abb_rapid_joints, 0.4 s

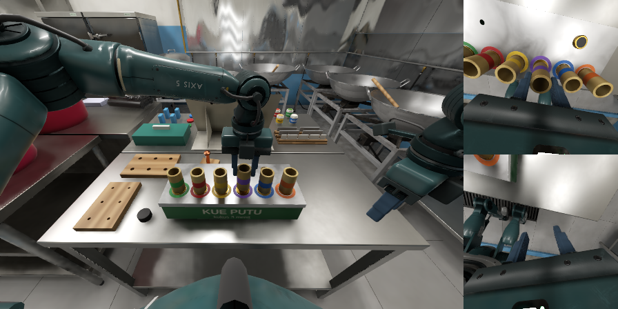R joints 106 80 -83 134 -72 104 -150, 296 -301 195, -1 0 -100, 44 -90 0, 50. L joints 116 8 -106 91 -64 79 -106, 418 -29 176, 0 0 -100, -5 -100 0, 37. Torso joints 307. Base. Head 1 38. Camera 116 1 468, 79 1 -62, 1 -100 0
T_ROB_R: MoveAbsJ [105.9,79.8,-83.4,133.9,-72.0,104.3,-149.6], vmax, fine, tool0;
T_ROB_R: g_MoveTo 50.3;
T_ROB_L: MoveAbsJ [116.2,8.2,-106.2,91.0,-63.9,78.7,-106.2], vmax, fine, tool0;
T_ROB_L: g_MoveTo 37.2;
Set_torso [307.5];
Set_base [0.0,0.0,0.0];
Set_head [0.7,38.1];

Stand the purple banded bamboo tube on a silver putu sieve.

T_ROB_L: MoveAbsJ [113.5,8.6,-104.6,91.4,-66.8,79.5,-121.0], vmax, fine, tool0;
T_ROB_L: g_MoveTo 0.1;
